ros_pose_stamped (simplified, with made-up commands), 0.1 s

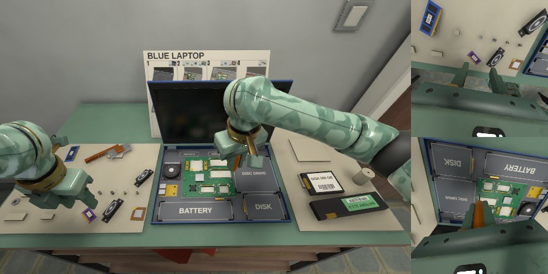R 423 -83 106, 1 0 -100, -35 94 0, 16. L 333 296 82, 0 0 -100, -5 -100 0, 47. Base. Head -1 47. Camera 151 -1 508, 68 -1 -73, -1 -100 0
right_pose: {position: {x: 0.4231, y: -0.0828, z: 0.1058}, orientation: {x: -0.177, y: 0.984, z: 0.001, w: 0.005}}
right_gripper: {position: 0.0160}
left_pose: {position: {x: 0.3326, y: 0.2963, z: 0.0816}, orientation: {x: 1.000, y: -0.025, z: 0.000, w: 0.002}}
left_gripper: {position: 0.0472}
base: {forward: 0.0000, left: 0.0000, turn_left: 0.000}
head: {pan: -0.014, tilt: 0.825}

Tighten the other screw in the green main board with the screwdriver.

right_pose: {position: {x: 0.4230, y: -0.0826, z: 0.1055}, orientation: {x: -0.417, y: 0.909, z: -0.001, w: 0.004}}
right_gripper: {position: 0.0102}
left_pose: {position: {x: 0.3328, y: 0.2962, z: 0.0818}, orientation: {x: 1.000, y: -0.025, z: 0.000, w: 0.002}}
head: {pan: -0.016, tilt: 0.826}
